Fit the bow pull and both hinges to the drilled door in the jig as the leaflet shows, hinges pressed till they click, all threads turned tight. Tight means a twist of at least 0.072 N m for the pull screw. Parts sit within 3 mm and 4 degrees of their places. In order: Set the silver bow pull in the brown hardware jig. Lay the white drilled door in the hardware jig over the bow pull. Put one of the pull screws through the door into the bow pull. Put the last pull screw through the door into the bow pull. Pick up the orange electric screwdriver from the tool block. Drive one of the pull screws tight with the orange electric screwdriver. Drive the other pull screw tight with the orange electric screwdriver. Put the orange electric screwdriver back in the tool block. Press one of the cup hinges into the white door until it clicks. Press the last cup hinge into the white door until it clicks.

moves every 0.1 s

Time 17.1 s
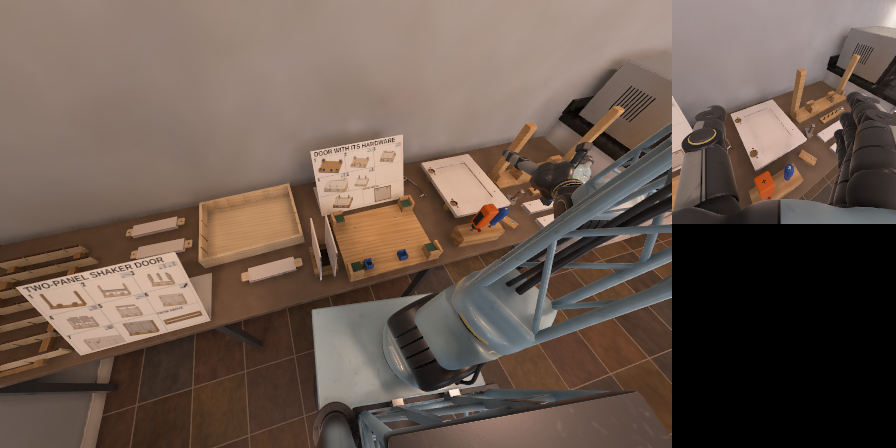C556 R654625390533530589594499466152t500408676i530590678m500590678r470590678e579508288 E492556

hold
R500498500t500503500i500497500m500497500r500497500
R500494500499500499500t500507500i500493500m500493500r500493500
R498487502497500498500t500510500i500490500m500490500r500490500
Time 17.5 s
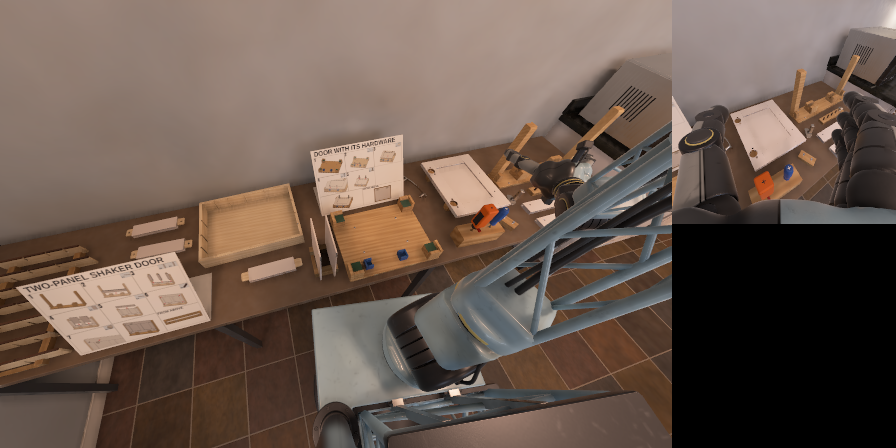C556 R653623390533531589594498466148t500413677i530585679m500585679r470585679e578508287 E492556

R497481504495499498500t500510499i500490499m500490499r500490499
R494479508492499497500t500509499i500490499m500490499r500490499
R492480512490499496500t500508500i500490500m500490500r500490500
R489486516489498496500t500507500i500490500m500490500r500490500
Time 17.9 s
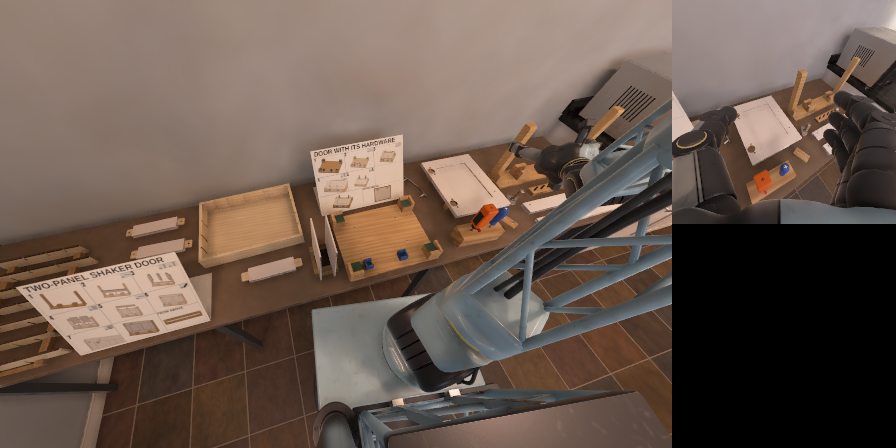C556 R651615394533539586594490468125t500424676i530572678m500572678r470572678e567505284 E492556

R487494519489498495500t500507500i500489500m500489500r500489500
R487503521489498495500t500507500i500489500m500489500r500489500
R485508522488497496500t500507499i500489500m500489500r500489500
R484513523488497496500t500508499i500489500m500489500r500489500
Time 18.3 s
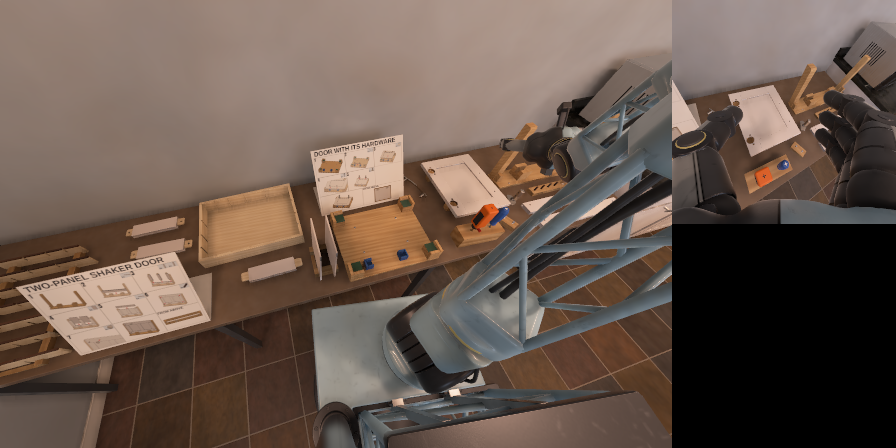C556 R645617402533551580594479474103t500432676i530558678m500558678r470558678e563504285 E492556

R485516523489497496500t500509499i500488500m500488500r500488500
R484520524489497497500t500509500i500488500m500488500r500488500
R485522523489497497500t500510500i500488500m500488500r500488500
R485523523489497497500t500510500i500488500m500488500r500488500
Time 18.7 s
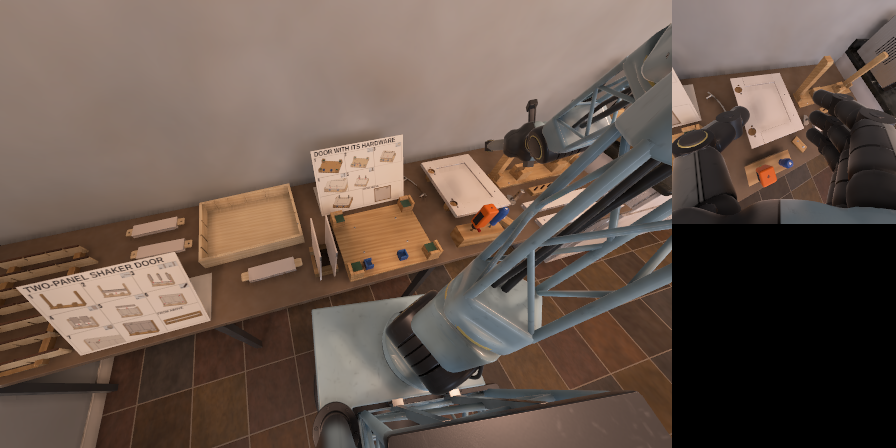C556 R639626412532561572594471483079t500442676i530544678m500544678r470544678e567506291 E492556

R485523522490496497500t500510500i500488500m500488500r500488500
R485524522490496498500t500510500i500488500m500488500r500488500
R486524521491497498500t500511500i500488500m500488500r500488500
R486525521491497498500t500512500i500495500m500495500r500495500
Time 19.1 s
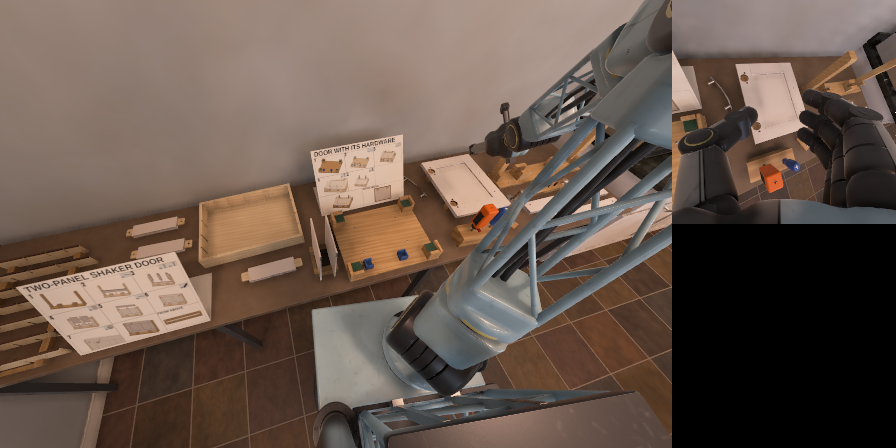C556 R634635419530569566594467491057t500452676i530531678m500531678r470531678e570508301 E492556

R485525522491496498500t500512500i500495500m500495500r500495500
R486526521491496498500t500512500i500496500m500496500r500496500
R488526520491496499500t500512500
R486526520491496499500t500501500i500499500m500499500r500499500
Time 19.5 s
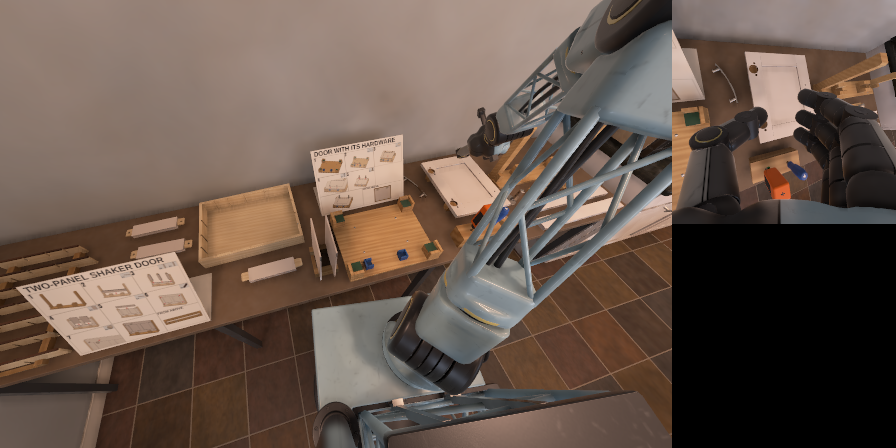C556 R628647429528577557594465502036t500467676i530526678m500526678r470526678e572513313 E492556

R488526519492497499500t500508498i500495499m500495499r500495499
R487526520492496499500t500502500i500499500m500499500r500499500
R487527519492496499500t500504500i500501500m500501500r500501500
R488527519492496499500t500501500i500501500m500501500r500501500
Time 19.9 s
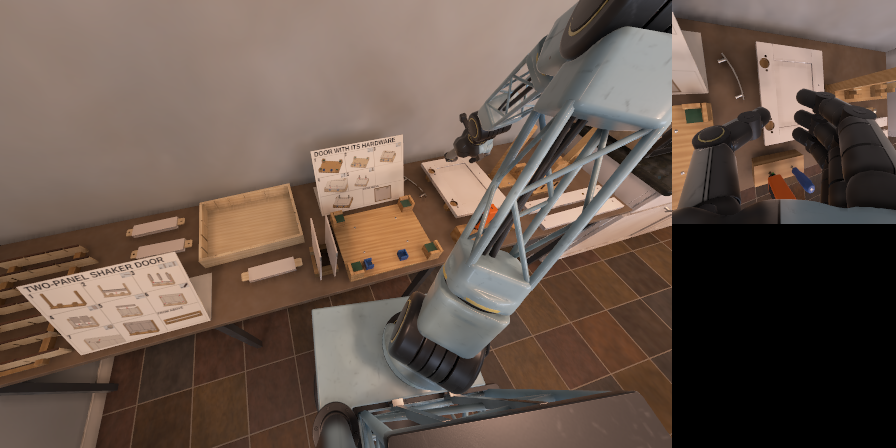C556 R623659437526583549593464512032t500470675i530525678m500525678r470525678e574518325 E492556

R487528519492496499500t500509498i500496499m500496499r500496499
R487527519492495499500t500501500i500501500m500501500r500501500
R489528518492496500500t500502500i500499500m500499500r500499500e513520526
R489528518493496500500t500499502i500503501m500503501r500503501e514521525
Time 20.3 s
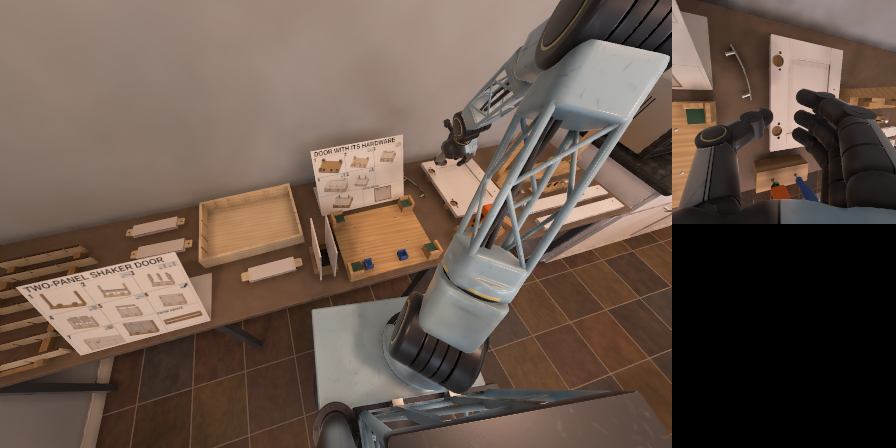C556 R618671445524589540592466521028t500473675i530524678m500524678r470524678e578526337 E492556

R488528518493495500500t500499501
R487528519493495500500
R489528518493495500500
R489529518493495501500
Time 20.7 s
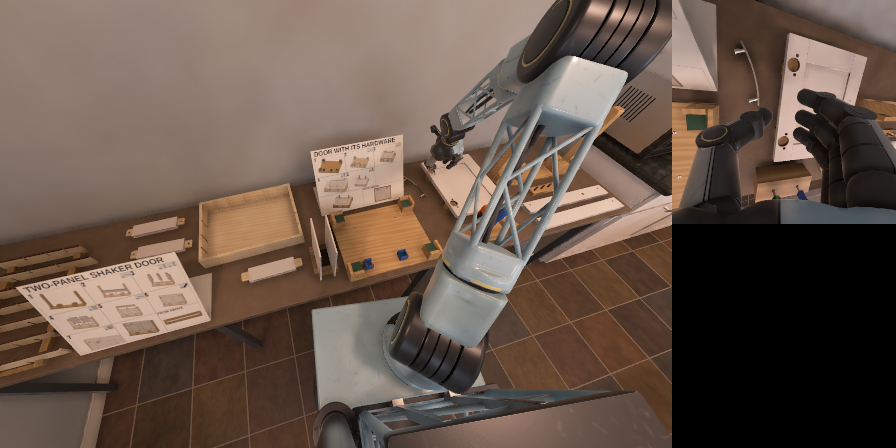C556 R613683452521592532590469532030t500472676i530526678m500526678r470526678e583536348 E492556

R489529517493496501500
R489529517492495501500
R488529518492495501500
R490529517493495501500
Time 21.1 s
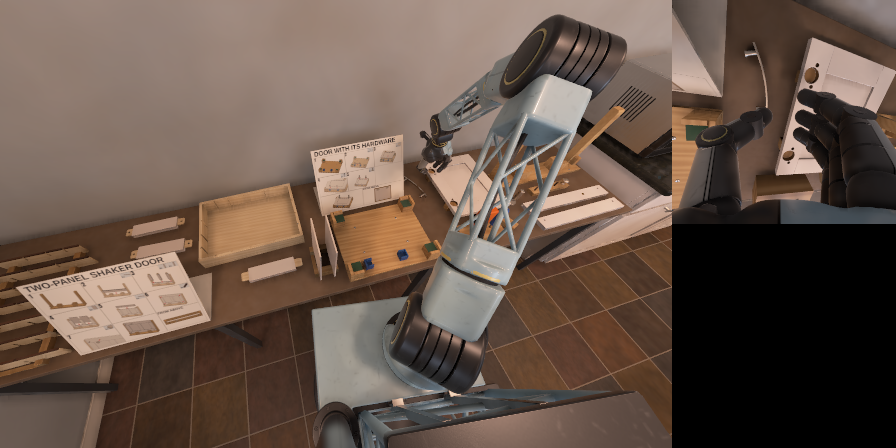C556 R608695459517596522588475541030t500472676i530526678m500526678r470526678e588548358 E492556

R490530516493495501500e510533523
R490529515493494501500
R492529514493494501500
R493526511493495502500
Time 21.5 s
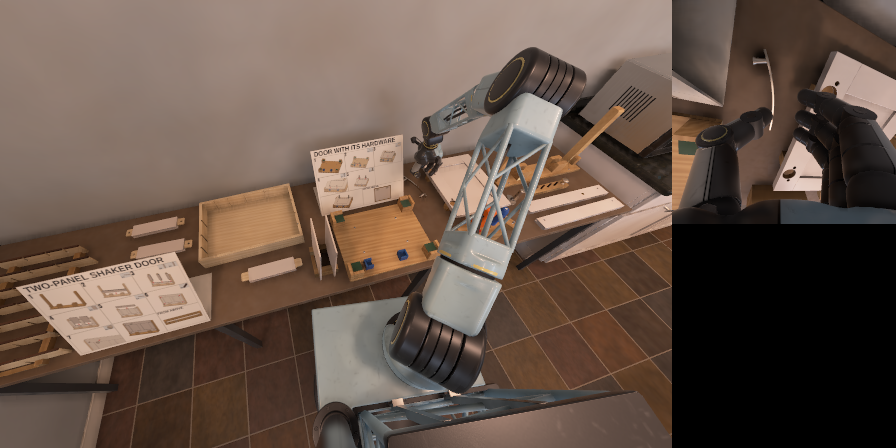C556 R604707465514598513584481550030t500472676i530526678m500526678r470526678e592562367 E492556

R495521508494495502500
R497515505496496501500
R498509503498498500500
R498504501499499500500
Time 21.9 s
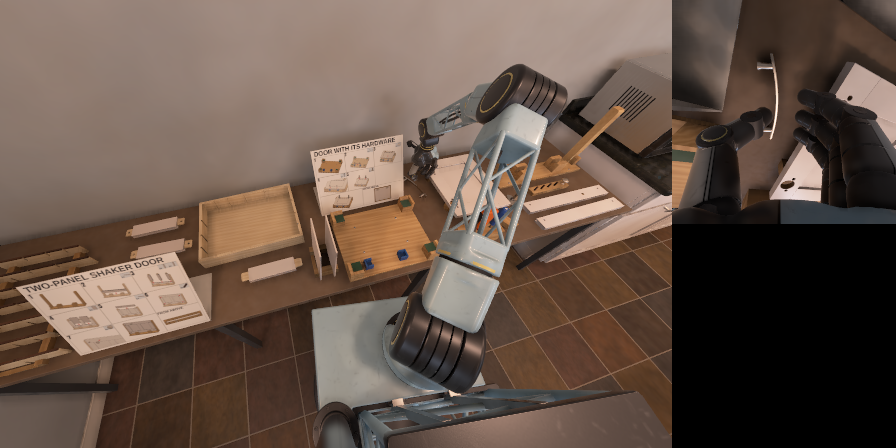C556 R603713467512599508582486555030t500472676i530526678m500526678r470526678e593570372 E492556

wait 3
R500500500
hold
hold
R500502500
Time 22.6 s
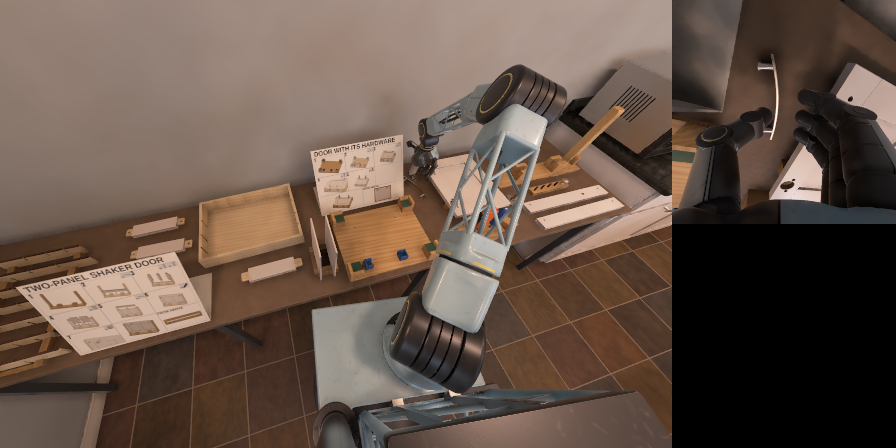C556 R603713467512599508582486555030t500472676i530526678m500526678r470526678e593571372 E492556

R500506499
R500511498
R500516496499501500500
R500519496
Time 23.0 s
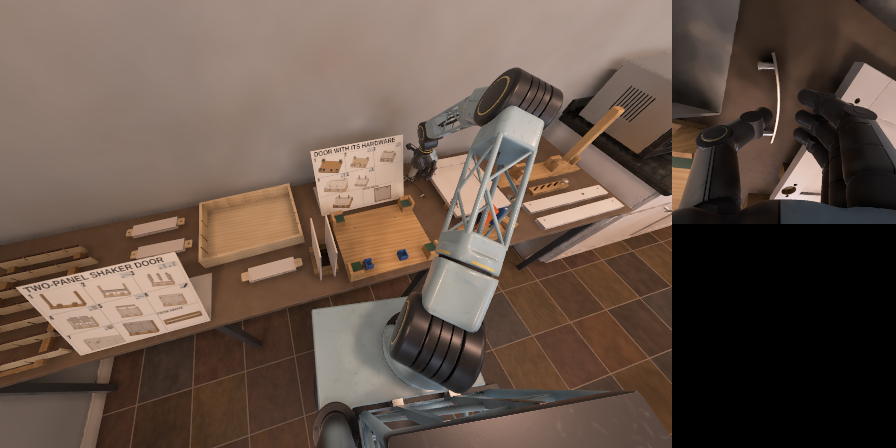C556 R603716466512599508582486555030t500472676i530526678m500526678r470526678e593573373 E492556

R500521497t500502500i500498500m500498500r500498500e503512505
R500519498t500501500i500499500m500499500r500499500e504512504
R500517498t500505498i500497499m500497499r500497499
R499512500t500501500i500498500m500498500r500498500
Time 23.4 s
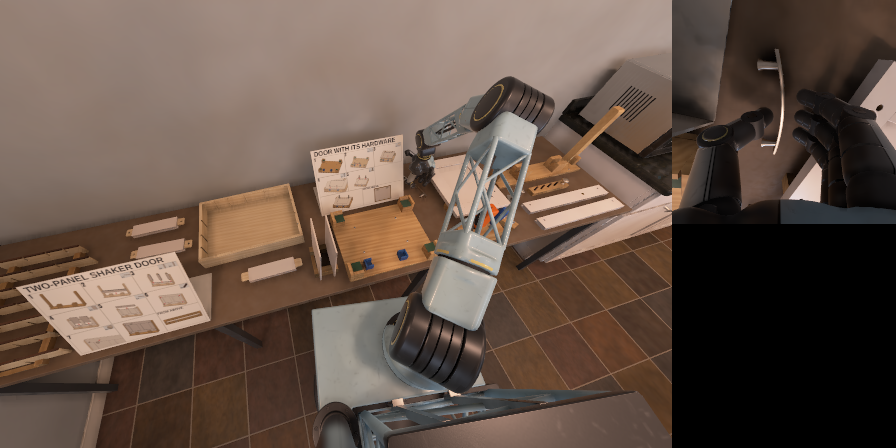C556 R603724465512599507583486555028t500473676i530525678m500525678r470525678e594578375 E492556

R499510500t500504500i500495500m500495500r500495500
R501506500t500503501
R501505499t500503501i500496500m500496500r500496500
Rt500501501i500499500m500499500r500499500
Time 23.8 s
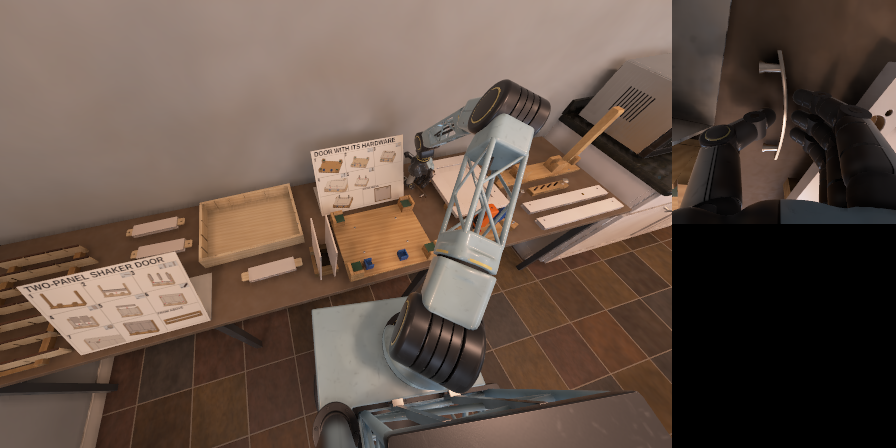C556 R603727465511599507583487555019t500477675i530520678m500520678r470520678e594579376 E492556

Rt500504499i500497499m500497499r500497499
Rt500511496i500494498m500494498r500494498
Rt500517493i500490497m500490497r500490497
Rt500515494
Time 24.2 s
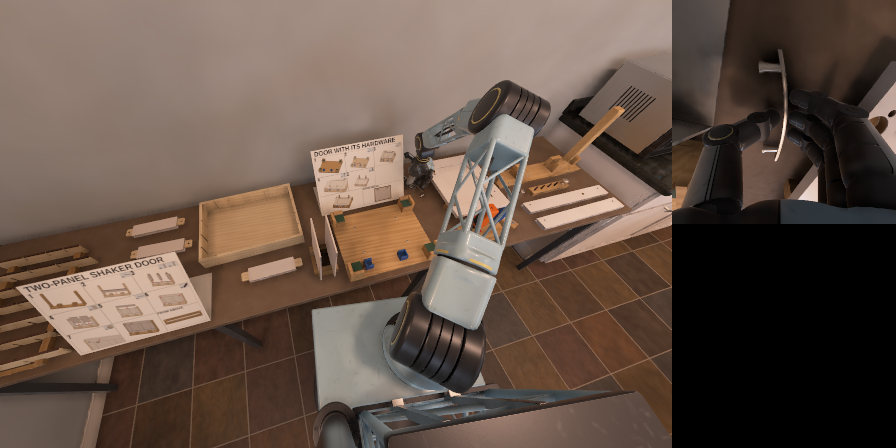C556 R603728465511599507583487555005t500486672i530514676m500514676r470514676e594580376 E492556

Rt500511496i500493498m500493498r500493498
Rm500493498
R500498500
R500496500i500494498m500492497r500494498
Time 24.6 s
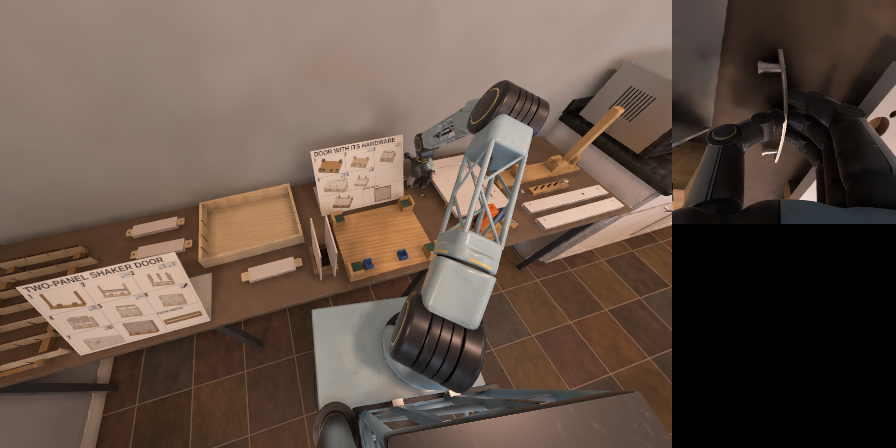C556 R603728465512599507583486555000t500489672i530512676m500513676r470511676e594580376 E492556

R500491500t500509497m500492498
R500486500
R500481500t500510496
R500478499i500493498m500492497r500494498
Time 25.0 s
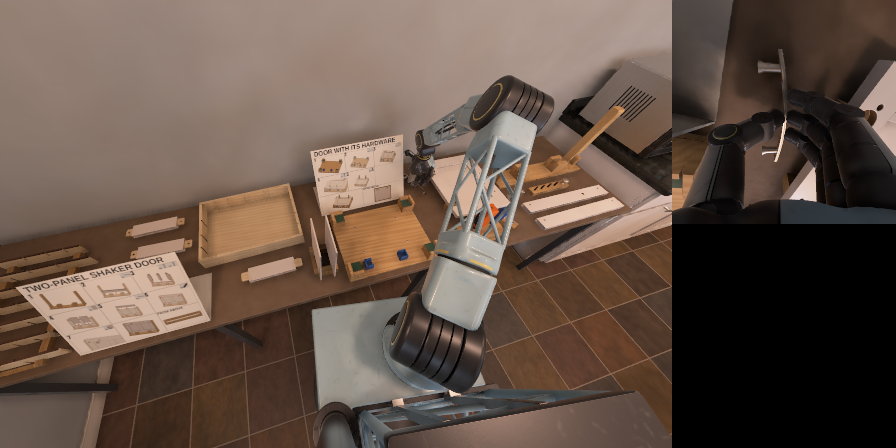C556 R603723465512599507583486555000t500489672i530511676m500512677r470511676e594576375 E492556

R500477500
R500479499
R499484500
R499489500
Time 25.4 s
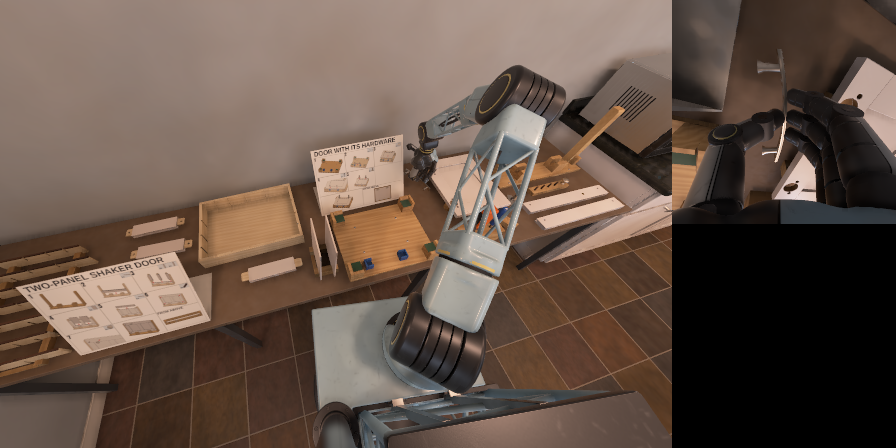C556 R603715465512599507582486555000t500489672i530511677m500512677r470511676e593571372 E492556

R500494500
hold
R500499500
hold
hold
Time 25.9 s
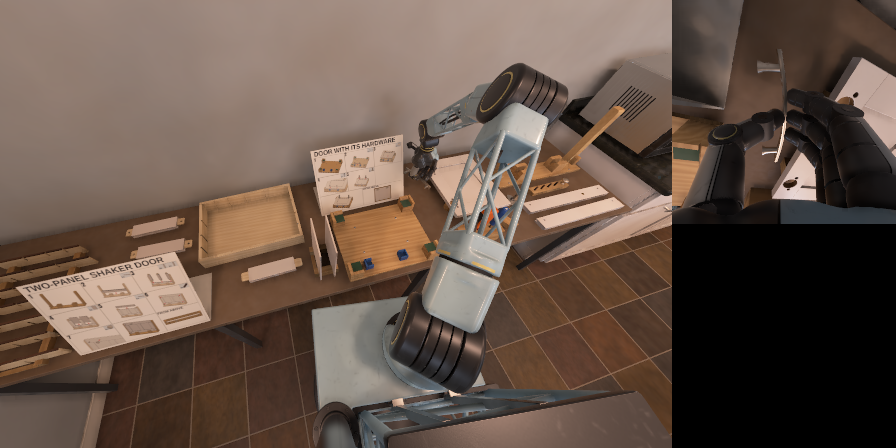C556 R603713465512599507583486555000t500489672i530511677m500512677r470511676e593570372 E492556

R500494500e503497497
R500487499e503493494
R500476498e501485490
R499466496t500511495m500491496e499478487
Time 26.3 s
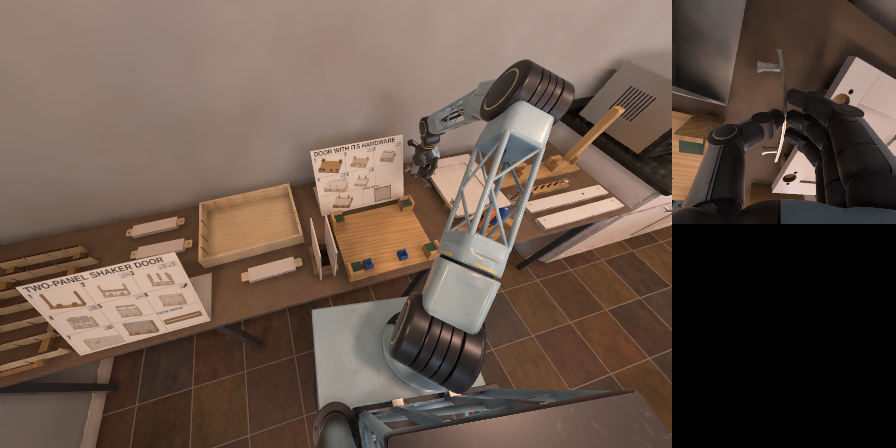C556 R603708464512599507582486555000t500489672i530511677m500512677r470511676e593567370 E492556

R498457494e499472482
R497452491
R496451489
R495450486
